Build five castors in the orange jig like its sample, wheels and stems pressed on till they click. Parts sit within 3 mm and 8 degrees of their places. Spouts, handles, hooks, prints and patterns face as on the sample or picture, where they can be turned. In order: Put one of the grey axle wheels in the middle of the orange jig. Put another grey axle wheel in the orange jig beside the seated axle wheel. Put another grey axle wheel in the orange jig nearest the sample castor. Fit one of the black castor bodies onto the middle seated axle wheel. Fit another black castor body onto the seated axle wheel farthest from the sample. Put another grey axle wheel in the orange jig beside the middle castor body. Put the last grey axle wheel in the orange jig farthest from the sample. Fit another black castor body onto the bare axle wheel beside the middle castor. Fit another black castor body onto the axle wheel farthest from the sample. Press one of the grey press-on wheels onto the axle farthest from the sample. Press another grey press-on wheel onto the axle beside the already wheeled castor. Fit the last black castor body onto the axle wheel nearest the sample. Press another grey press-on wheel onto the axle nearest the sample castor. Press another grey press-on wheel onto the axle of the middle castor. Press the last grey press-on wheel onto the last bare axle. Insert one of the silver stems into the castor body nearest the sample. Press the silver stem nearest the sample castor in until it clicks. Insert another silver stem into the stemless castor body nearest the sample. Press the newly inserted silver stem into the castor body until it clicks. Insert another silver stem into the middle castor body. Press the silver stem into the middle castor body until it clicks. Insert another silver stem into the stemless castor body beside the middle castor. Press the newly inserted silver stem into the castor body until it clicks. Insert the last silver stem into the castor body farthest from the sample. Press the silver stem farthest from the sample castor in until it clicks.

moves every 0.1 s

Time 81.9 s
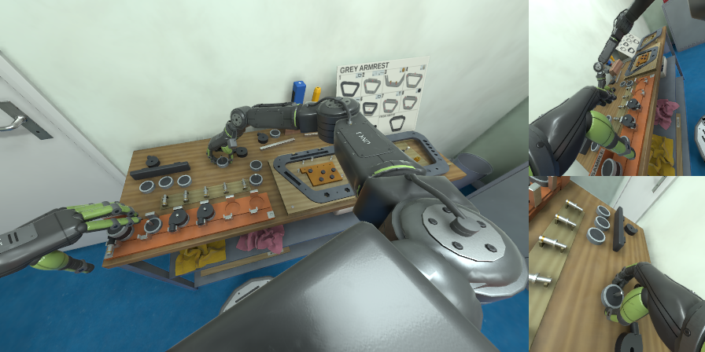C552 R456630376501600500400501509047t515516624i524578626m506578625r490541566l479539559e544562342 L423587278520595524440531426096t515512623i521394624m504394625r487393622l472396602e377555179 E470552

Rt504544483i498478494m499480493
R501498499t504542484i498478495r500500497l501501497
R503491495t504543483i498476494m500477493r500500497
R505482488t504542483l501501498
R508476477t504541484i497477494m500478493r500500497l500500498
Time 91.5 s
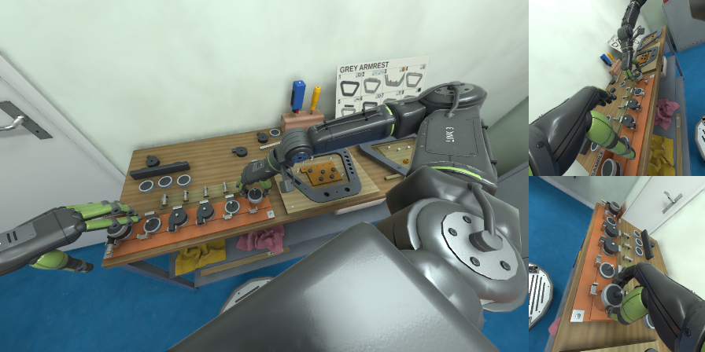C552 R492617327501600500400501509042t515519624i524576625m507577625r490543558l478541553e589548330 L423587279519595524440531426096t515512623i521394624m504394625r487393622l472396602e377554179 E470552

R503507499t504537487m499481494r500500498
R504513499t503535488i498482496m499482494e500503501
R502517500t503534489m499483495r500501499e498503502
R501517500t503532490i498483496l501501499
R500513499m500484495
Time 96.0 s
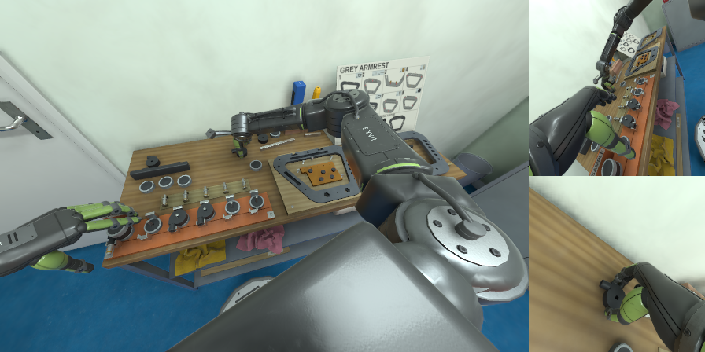C552 R473631390500600500480500598045t515516625i524575626m506575626r490540566l479539559e548557342 L423587278519595524440531426096t515512623i521394624m504394625r487393622l472396602e377554179 E470552

Rt502527493i498490497m499491496r500500497l500501498
Rt504543485i498482495m499483493l501500497
R502497499500499500500t505543484i498479495m499481493r500500497l501501497
R501489495500496500500t505543483i498475494m500477492r500500497l501501498
R501481489500491500500l500500498
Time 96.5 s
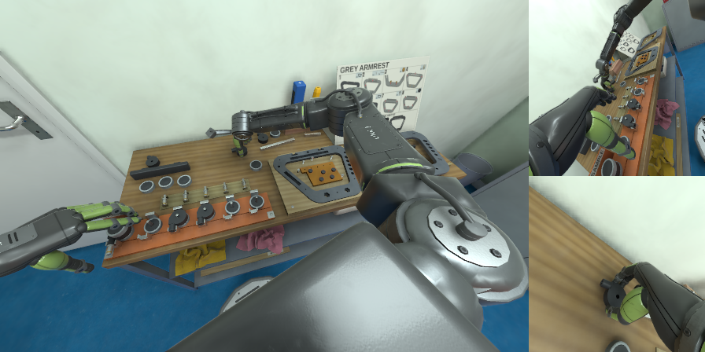C552 R473628389500600500476500597042t515520624i524577625m506576625r490540561l479540556e549557342 L423587278520595524440531426096t515512623i521394624m504394625r487393622l472396602e377554179 E470552

R500476476500482500500r500500497l500500498
R501475464500475501500t505542484i497476494m499478492l500500498
R500478456499472501500t505539486i497478495m499479493r500501497l500501498e528485497
R500481451499470500500t504537487i497479495m499481494l500501498
R500485449499468500500t504534489i497481496m500482495r499501498l500501498
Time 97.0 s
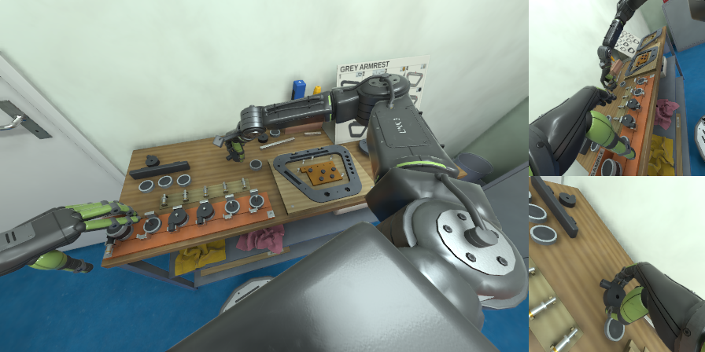C552 R473616368500600500434500575042t515519624i524576625m506576625r491541558l479541552e562549341 L423587278520595524440531426096t515512623i521394624m504394625r487393622l472396602e377554179 E470552

R500487449499469501500t504533490m500483495r499501498
R500490448499469501500t504531490i498482496m500484495l500501499e516492495
R499492447499469500500t503531491r500501499e511492497
R500494446499468500500t503530491r500502499e505492498
R499494448499469501500t503533490i498481496m499483495
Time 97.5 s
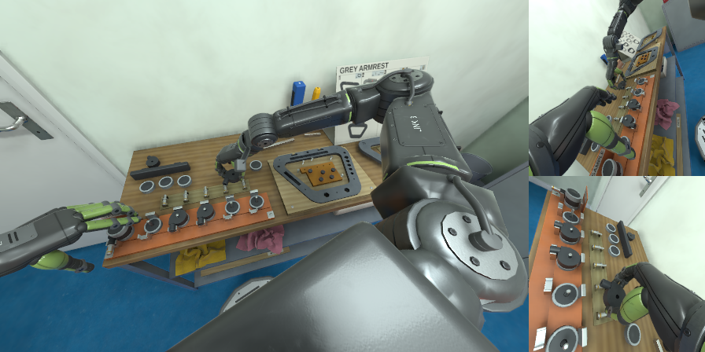C552 R472613343500600501405500531042t515519624i524576625m506576625r490542556l478542551e570546339 L423587279519595524440531427096t515512623i521394624m504394625r487393622l472396602e377554179 E470552

R500499450499470500500t503534489
R500501453499472500500t503535488i498480495m499482494
R500504464499478500500m500482494
R501506476499484500500
R501504487t504536488
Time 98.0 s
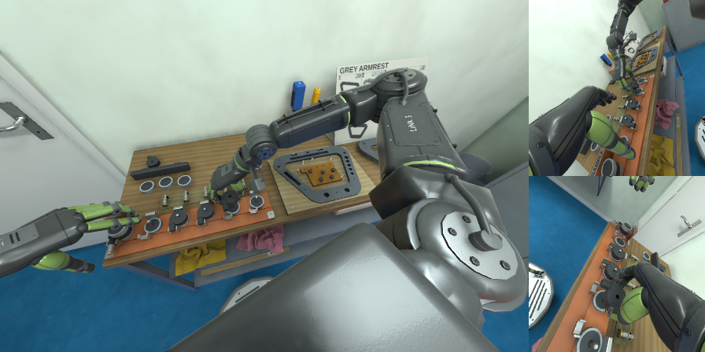C552 R472615321500600500401500485042t515519624i524576625m506575625r490543556l478542551e568546340 L423588279520595524440531426096t515512623i521394624m504394625r487393622l472396602e377554179 E470552

R501501496500498501500
hold
R501499500500500500500
hold
hold
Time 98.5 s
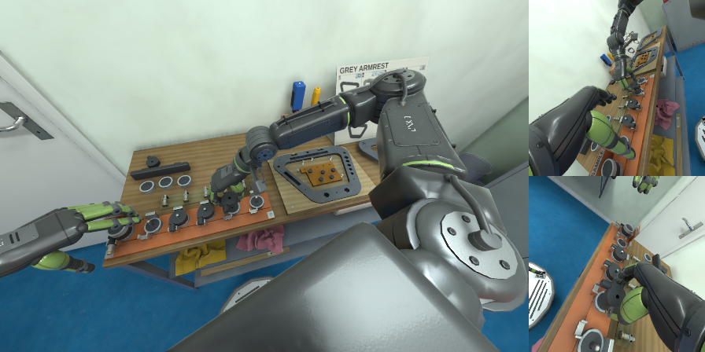C552 R472616321500600500401500485042t515519624i524576625m506575625r490543556l478542551e567546340 L423588279519595524440531426096t515512623i521394624m504394625r487393622l472396602e377554179 E470552

R501502499500502500500
R501504498500504500500
R502506498
R502508499
R501513500
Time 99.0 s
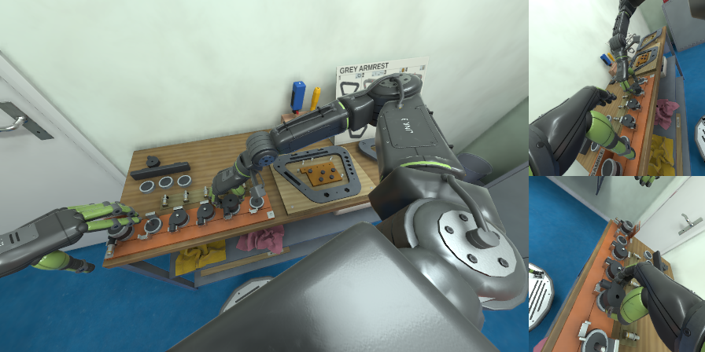C552 R472619320500600500401500488042t515519624i524576625m506575625r490543556l478542551e567548340 L423588279519595524440531426096t515512623i521394624m504394625r487393622l472396602e377554179 E470552

R501516499
R501513499
R501508499e497501501
R501504499
hold
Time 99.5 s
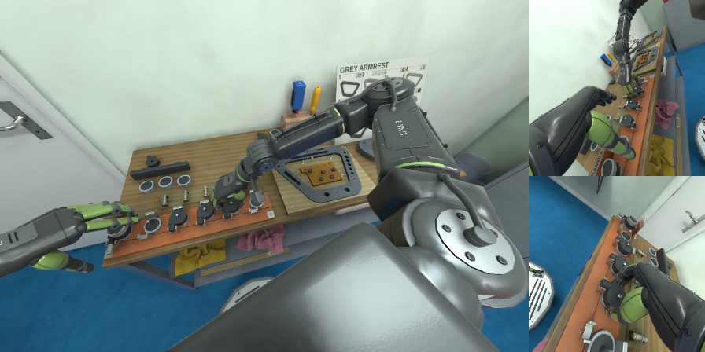C552 R472624320500600500401500488042t515519624i524576625m506575625r490543556l478542551e566550340 L423587279520595524440531426096t515512623i521394624m504394625r487393622l472396602e377554179 E470552

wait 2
Rt502519496i498490498m500491497
Rt499500500i500499500m500499500
Rt500498500i500502500m500502500
Rt500496500i500504500m500504500
Rt500494500i500506500m500506500r500499502l500499501
Rt500495500r500496503l500500503
